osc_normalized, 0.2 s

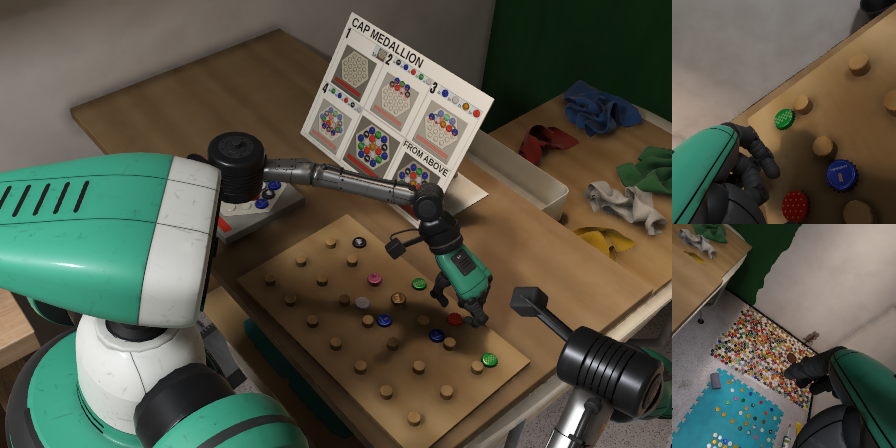R 409 -422 1225, 0 0 -100, 100 0 0, 96, tips 15 -12 123, 21 106 124, 4 106 125, -13 107 122, -28 104 102. L 578 -41 886, 0 2 -100, -15 99 2, 24, tips 16 -20 107, 16 -74 107, 6 -44 74, -10 -40 66, -22 -39 60. Base. Camera -70 -586 1914, 41 58 -70, 82 -57 0

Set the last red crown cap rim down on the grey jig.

[0.000, 0.000, 0.000, 0.000, 0.000, 0.000, -1.00, 0.000, 0.000, 0.000, 0.000, 0.000, 0.000, 0.000, 0.000, 0.000, 0.000, 0.000, 0.000, 0.000, 0.000, 0.000, 0.001, -0.001, -0.073, 0.000, 0.000, 0.000, 0.49, 0.000, 0.000, 0.000, 0.000, 0.000, 0.000, 0.000, 0.000, 0.000, 0.000, 0.000, 0.000, 0.000, 0.000, 0.000, 0.000, 0.000, 0.000]
